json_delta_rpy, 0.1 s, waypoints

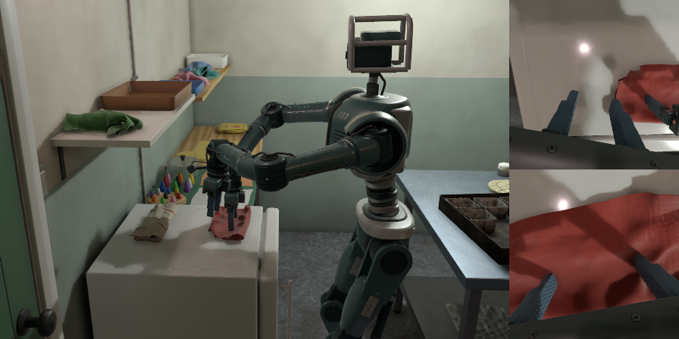R 485 -81 14, 0 0 -100, 1 -100 0, 104. L 526 102 133, 12 0 -99, -23 -97 -2, 43. Base. Camera 291 1581 773, 6 -95 -32, -100 -7 0

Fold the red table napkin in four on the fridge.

{"right": {"position": {"x": 0.0, "y": 0.0, "z": 2.0}, "rotation": {"roll": 0.1, "pitch": 0.2, "yaw": 0.4}}, "left": {"position": {"x": 0.4, "y": -6.0, "z": -2.0}, "rotation": {"roll": 0.1, "pitch": 0.7, "yaw": 1.5}, "grip": 0.35}}
